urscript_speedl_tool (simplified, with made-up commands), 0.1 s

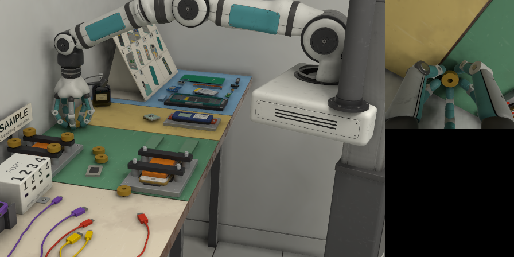R -352 636 1606, 0 100 0, -50 0 -87, 39, tips 0 -27 147, 27 -9 147, 17 22 147, -16 23 147, -26 -9 147. Base. Camera 654, 1 37 93, 100 -3 0

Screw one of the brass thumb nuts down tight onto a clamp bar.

speedl(in_tool([0.000, 0.000, 0.000, 0.00, 0.00, 0.00]), a=5)
rq_move(208)
set_thumb([0.000, 0.000, 0.000])
set_index([-0.013, 0.002, -0.009])
set_middle([-0.010, -0.014, -0.009])
set_ring([0.019, -0.014, -0.009])
set_little([0.018, 0.003, -0.009])
set_base([0.000, 0.000, 0.00])
